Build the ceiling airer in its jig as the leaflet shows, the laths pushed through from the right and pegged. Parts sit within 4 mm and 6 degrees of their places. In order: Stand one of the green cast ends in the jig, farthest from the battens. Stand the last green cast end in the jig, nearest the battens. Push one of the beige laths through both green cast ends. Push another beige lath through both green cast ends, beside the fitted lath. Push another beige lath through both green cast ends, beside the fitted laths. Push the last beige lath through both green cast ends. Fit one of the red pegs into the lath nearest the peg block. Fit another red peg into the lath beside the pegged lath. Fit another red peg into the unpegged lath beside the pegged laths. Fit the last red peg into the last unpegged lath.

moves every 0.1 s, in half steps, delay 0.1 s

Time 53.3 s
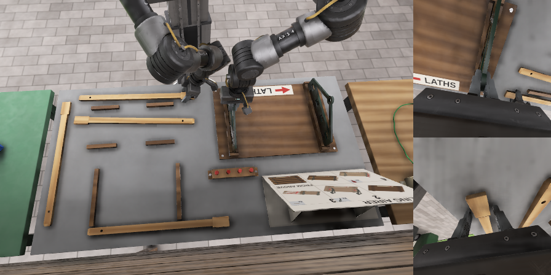C569 R479730390458591498502499400048e478629356 L530702358500600500400500493008e580600367

R500500500500500500460 L498502501500500500528
R500500500500500500460
R500502500500500500460
R500502500500500500462
hold
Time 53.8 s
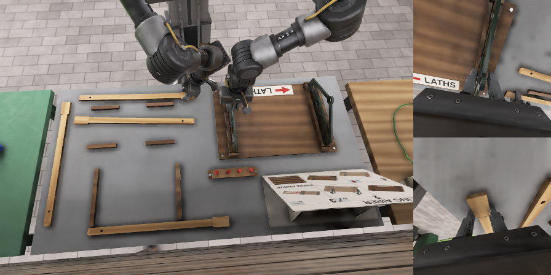C569 R479730390458591498502499400036e478629356 L529702359500600500400500493032e580600367

hold
hold
hold
hold
hold
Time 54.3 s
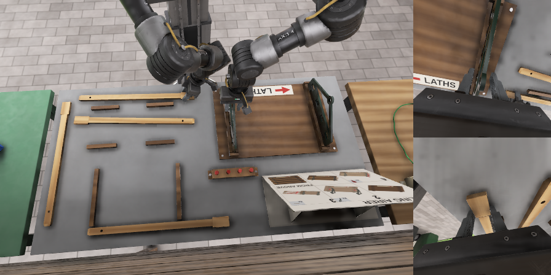C569 R479730390458591498502499400035e478629356 L529702359500600500400500493036e580600367

R499504498
L499502498
hold
hold
hold
